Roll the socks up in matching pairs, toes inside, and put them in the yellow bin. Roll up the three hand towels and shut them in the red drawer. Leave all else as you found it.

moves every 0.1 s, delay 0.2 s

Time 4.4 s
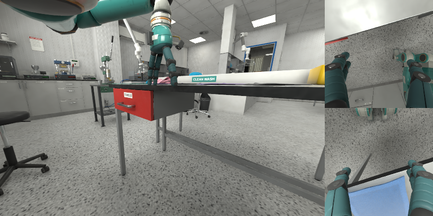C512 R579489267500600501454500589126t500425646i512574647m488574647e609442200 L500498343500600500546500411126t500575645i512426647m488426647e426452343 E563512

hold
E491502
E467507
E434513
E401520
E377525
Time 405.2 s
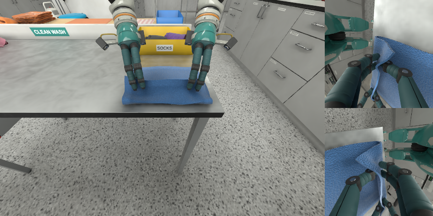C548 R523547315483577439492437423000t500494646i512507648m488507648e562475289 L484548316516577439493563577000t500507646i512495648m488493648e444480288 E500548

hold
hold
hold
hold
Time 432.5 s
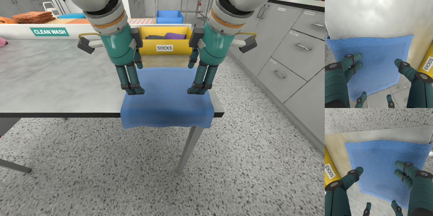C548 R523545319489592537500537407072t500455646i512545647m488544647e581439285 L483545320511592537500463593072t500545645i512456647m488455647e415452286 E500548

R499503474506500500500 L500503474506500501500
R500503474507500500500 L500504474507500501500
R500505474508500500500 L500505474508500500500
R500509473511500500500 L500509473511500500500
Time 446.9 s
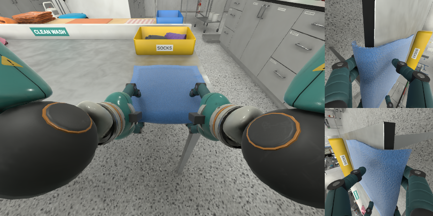C548 R523560302490563577499577436048t500464645i512529647m488530647e574472288 L483560304511564576500424564047t500536646i512472647m488472647e422479286 E500548

R499493492t500502499i500492498m500491498 L500495492t500496498i500508498m500509498
R499493492t500505498i500487497m500485497 L501494491t500492497i500513497m500515497
R500493492t500511497i500482496m500482496 L501493491t500487497i500516496m500517496
R501496494t500507499i500487498m500490498 L500493494t500491498e503496502
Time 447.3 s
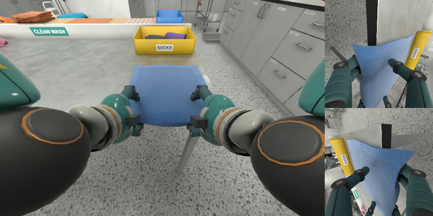C548 R523558299490563577499577436044t500470645i512532648m488530647e574472288 L483559301511564576500424564041t500529645i512471648m488471647e422479286 E500548

R500498495t500503500 L499496495m500507499e503497502
R500497495t500499501m500499501 L500497496t500504503i500496501m500493502
R500495495t500498502i500505501m500506502 L500496496t500505503i500492502
R500496495t500498502 L500496495i500492502
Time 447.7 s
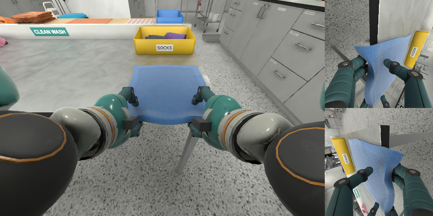C548 R523556297490563577499577436022t500478643i512518645m488517644e573472288 L483556299511564576500424564017t500519642i512484645m488485644e423478287 E500548

R500495496 L500495496
R500495497i500503501 L500495497
R500495497 L500495497
hold
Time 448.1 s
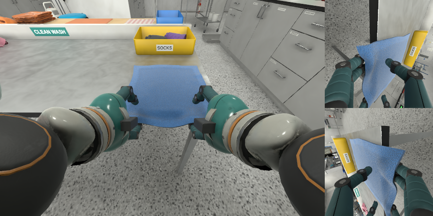C548 R523553295490563577499577436029t500476645i512522646m488522646e573472289 L483554297511564576500424564029t500524645i512477646m488478646e423478287 E500548

R500500499 L500500499
hold
R500500499
Re498496500
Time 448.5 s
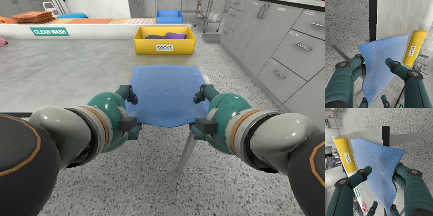C548 R523553294490563577499577436030t500476646i512523647m488523646e573471289 L483553296511564576500424564029t500524645i512477646m488477646e423477287 E500548

R500500500
hold
hold
L500499500
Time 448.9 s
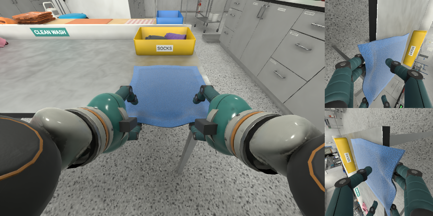C548 R523553294490563577499577436030t500476646i512523647m488523646e573471288 L483554296511564576500423564029t500524645i512477646m488477646e424478287 E500548

hold
R500500500t500505500i500495500m500496500 L500500500t500495500i500504500m500504500
R500501499 L500501499
R500502498t500505500i500495500m500495500 L500502498t500495500i500505500
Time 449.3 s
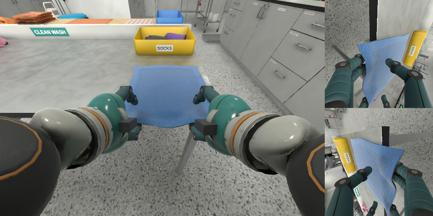C548 R523553294490563577499577436030t500476646i512523647m488523646e573471288 L483554296511564576500424564029t500524645i512477646m488477646e424478287 E500548

R500502497t500505500i500495500m500495500 L500502497t500495500i500505500m500504500
R500502497t500505500i500495500m500495500 L500502497t500495500i500505500m500504500
R500502498t500505500i500495500m500495500 L500502498t500495500i500505500
R500502498t500505500i500495500m500495500 L500502498t500495500i500505500m500504500
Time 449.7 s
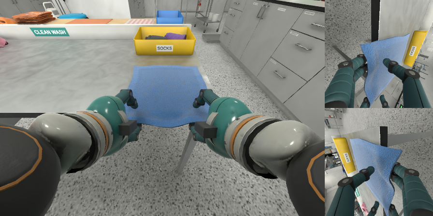C548 R523554293490563577499577436018t500482646i512517647m488517646e572472288 L483554295511564576500424564018t500517645i512483646m488482646e424478287 E500548

R500502498t500505500i500495500m500495500 L500502498t500495500i500505500m500504500
R500502498t500505500i500495500m500495500 L500502498t500495500i500505500m500504500
R500502498t500505500i500494500m500495500 L500502498t500495500i500505500m500504500
R500502498t500505500i500494500m500495500 L500502498t500495500i500505500m500504500
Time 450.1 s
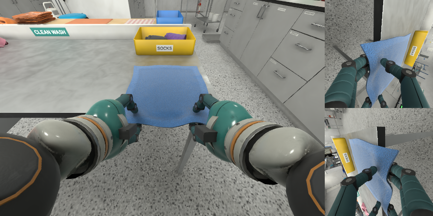C548 R523555292490563577499577436006t500488646i512511647m488512647e572473288 L483555294511564576500424564007t500511645i512488647m488486646e424480286 E500548

R500501498t500505500i500494500m500495500 Lt500495500i500505500m500504500
Rt500506500i500493500m500495500 L500501499t500495500i500505500m500504500
Rt500503499i500492499m500494500 Lt500494499i500506499m500504500
Rm500493499 Lt500496499i500508499m500505500
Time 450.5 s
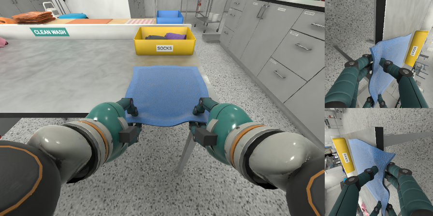C548 R523555291490563577499577436000t500491647i512508648m488508647e572474288 L483556293511564576500424564000t500508646i512491647m488490646e424481286 E500548

Rt500507497i500493497m500496498 Lt500498499m500506500
Rt500513495i500491495m500493496 Li500504498m500506499
Rt500518492i500487493m500490494 Lm500507499
Rt500519491i500485493m500488494 Lt500494497i500506497m500503498
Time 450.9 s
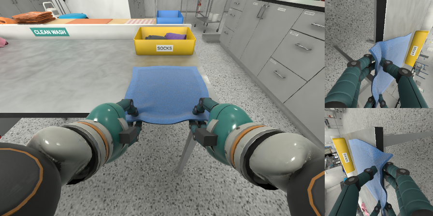C548 R523555291490563577499577436000t500489647i512506649m488506648e572474288 L483556293511564576500424564000t500508647i512493649m488492647e424481286 E500548

R500500500499500500500 Lt500489495i500510496m500507497
R500499502497500500500 L500498502497500500500t500484493i500514495m500510495
R500497505494500500500 L500496504493500500500t500483492i500515494m500512495
R500494508489500500500 L500494507489500500500
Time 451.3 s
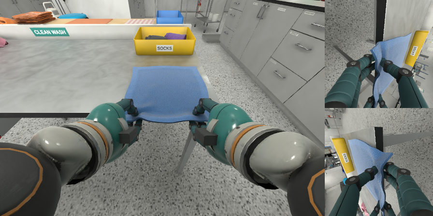C548 R523555291490564576499576435000t500492647i512506648m488506647e572474288 L483556293511565576500424565000t500508647i512494648m488494647e425481286 E500548

R500493509485500500500 L500494508485500500500
R500493509483500500500 L501493509483500500500
R500495508482499500500 L501494508482500500500
R500496508482499500500 L500495507483500500500
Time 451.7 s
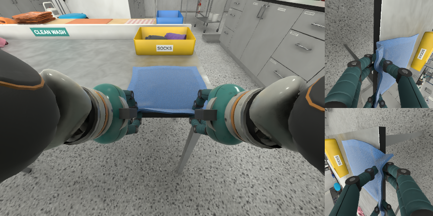C548 R523554294490574566499566425000t500492647i512506648m488506647e577464288 L483554295511575565500434576000t500507647i512494648m488494647e420472287 E500548

R500496507483500500500e505469497 L500496507483500500500
R500496507483500500500 L500497507483500500500
R501497507482500500500 L500496506483500500500
R500497506482500500500 L500496506483500500500
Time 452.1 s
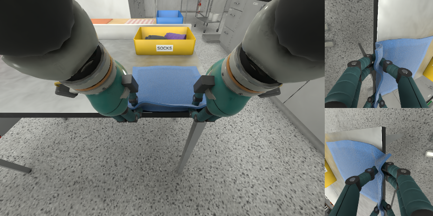C548 R523552296490589545500545411000t500492647i512507649m488506647e581450287 L483552298510589544500456590000t500507647i512494648m488494647e415460287 E500548

R501498505483500500500 L500498507483500500500
R500498506482500500500 L500498507482500499500
R500498507482501500500 L500498507482499499500
R500498506483501500500 L500498507483499500500
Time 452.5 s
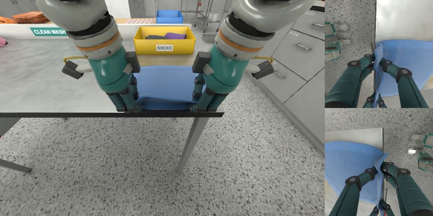C548 R523550299489598517499517401000t500492647i512507649m488506647e580440285 L483551301510598516500484599000t500507646i512494648m488494648e415453286 E500548

R500499505482501500500 L501499506483499500500
R501499505482501500500 L501499507483499500500m500512494e506510503
R500499505482501501500 L500499507483499500500e508513503
R500500506483501501500 L500499507483499499500e509517503
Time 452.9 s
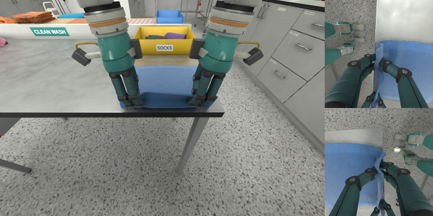C548 R523549302489599492497492400000t500493646i512507649m488506647e580441286 L483550303511599491498509600000t500507646i512494648m488494648e416454287 E500548

R500500506483501501500 L500500507483499499500e511519503
R500501506482501501500 L500502507483499499500e515521504
R500502506483502501500 L500502507483499499500
R500503506483502501500 L500502507483498499500
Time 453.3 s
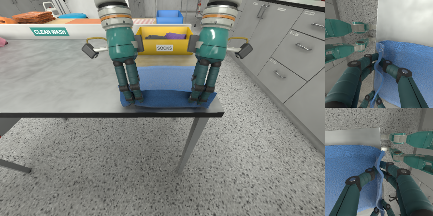C548 R523549304488595470496469405000t500493646i512507649m488506647e580452287 L483550306512594469497532595000t500506646i512494648m488494648e420461288 E500548

R500503507483502501500 L500503507484498499500
R500502507483502501500 L499504508484499500500
R500503507484502501500 L500504508484499500500
R501503506486501501500 L500503508486498499500
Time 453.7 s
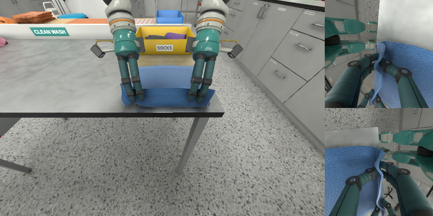C548 R522550307485582444494443418000t500493646i512507649m488506647e574464289 L483551308514581444495557582000t500506646i512494648m488494648e429471289 E500548

R501503504489501500500 L499502506490498499500
R501501502494501500500 L500501503495499500500
R500500501 L500501501498500500500
hold
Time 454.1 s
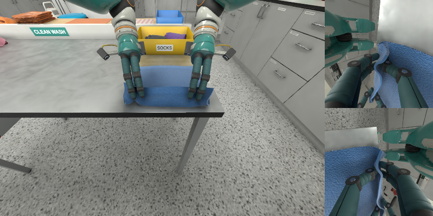C548 R523551309483570431494429429000t500493646i512507649m488506647e562478288 L483551311517570430494571570000t500506646i512494648m488493648e446483288 E500548

R500501500
L500500500
hold
R500500501502500500500t500515493i500485493m500489495 L500500501502500501500t500486493i500514493m500511494
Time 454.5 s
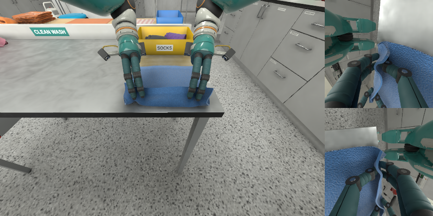C548 R523551309483569430494428431000t500493646i512507649m488506647e560479288 L484551311517569429494572569000t500506646i512494648m488493648e449484287 E500548

R501499503507499499500t500505496i500494495m500497497 L499499503507501501500t500496496i500505496m500503497
R501497505512499499500t500491499i500508497m500509499 L498497505512501501500t500510499i500491498m500491499
R501497505514499499500t500483500i500515498m500516500 L499497504514501501500t500518499i500484498m500484499e469473505
R500498504514499499500t500482500i500517499m500517500 L500498503514501501500t500519501i500483499m500483500
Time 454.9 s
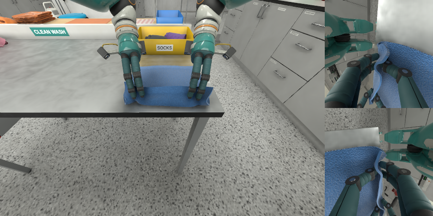C548 R523550310484574435494433426000t500493646i512508648m488507647e563476289 L483551312515574434494567574000t500506645i512493648m488493647e445482288 E500548

R500498505514498499500i500512500m500511500 L500498504514501501500t500512500i500488500m500489500
R500499505514498499500t500496500i500505500m500504500 L500499504513501501500t500504500i500495500
R500499505514499499500 L500499504514501500500m500499500
R500500505514499499500 L500499505514501500500
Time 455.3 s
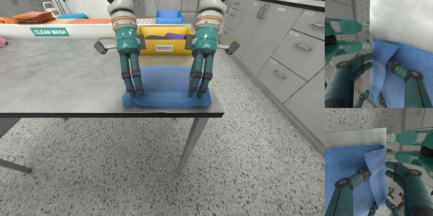C548 R523550312487586452495451413030t500476645i512523646m488523647e572467289 L483551314513586451495550586030t500525645i512477646m488477646e433472290 E500548

R500500505514499500500 L500500505513502501500t500499500i500501500m500501500
R500500505514499500500 L501501504513502501500t500494499i500505499m500505499e491484499
R500501504514499499500e505482498 L500501504514501500500t500490497i500508498m500508498e490482499
R499502503514498499500e503482499 L500502503514501500500t500501500i500499500m500499500
